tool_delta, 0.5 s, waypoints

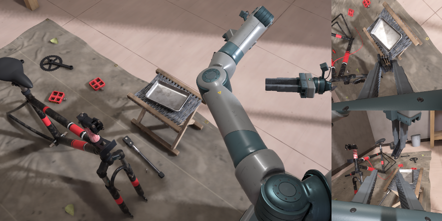R 422 999 849, -96 20 19, 25 36 90, 45. L 225 983 962, -48 87 3, 84 45 31, 28. Camera 1596, 1 81 58, 100 -1 0

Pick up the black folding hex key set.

R485484552496498499500 L452502482501487452473
